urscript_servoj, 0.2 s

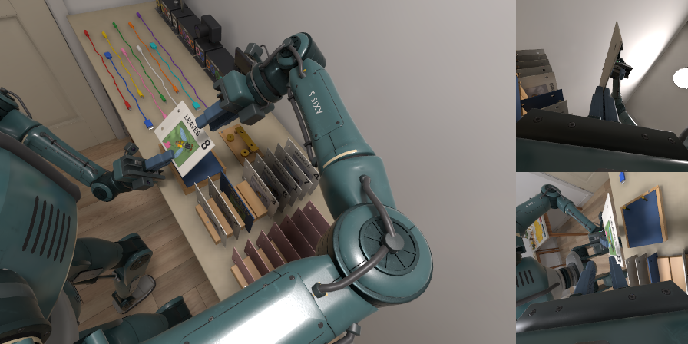R joints 94 16 -93 76 -42 85 -18, 404 38 274, -56 41 -72, 76 -9 -65, 26. L joints 6 43 -72 106 51 68 -141, 334 92 155, 69 -43 58, -61 7 79, 1. Torso joints 432. Base. Camera 209 -249 665, 43 31 -85, 74 -65 14
servoj([1.6385, 0.2841, -1.6239, 1.3296, -0.7304, 1.4872, -0.3216]) # right
rq_move(195) # right
servoj([0.1091, 0.7540, -1.2532, 1.8420, 0.8946, 1.1871, -2.4599]) # left
rq_move(253) # left
set_torso([0.432])
set_base([0.000, 0.000, 0.0000])

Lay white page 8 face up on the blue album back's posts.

servoj([1.6390, 0.2758, -1.6309, 1.3383, -0.7401, 1.4740, -0.3110]) # right
servoj([0.0861, 0.7853, -1.2561, 1.9032, 1.0196, 1.1050, -2.4852]) # left
rq_move(255) # left
